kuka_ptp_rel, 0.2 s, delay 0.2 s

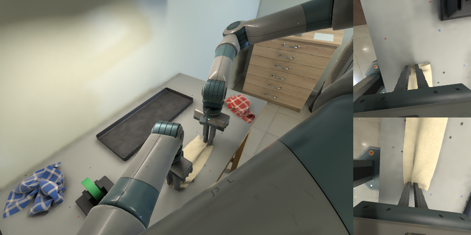R joints 70 4 -107 106 -116 79 18, 401 85 795, 0 0 -100, 100 0 0, 13. L joints 53 64 -88 126 57 -75 -23, 403 326 795, 0 0 -100, 100 0 0, 21. Torso joints 775. Base. Camera 194 531 1378, 48 -56 -67, -79 -61 -5

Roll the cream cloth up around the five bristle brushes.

R: GRIP(24.4)
L: PTP_REL {A1 0.15, A2 -0.25, A3 0.01, A4 -0.34, A5 0.50, A6 -0.29, A7 -0.21}
L: GRIP(26.1)
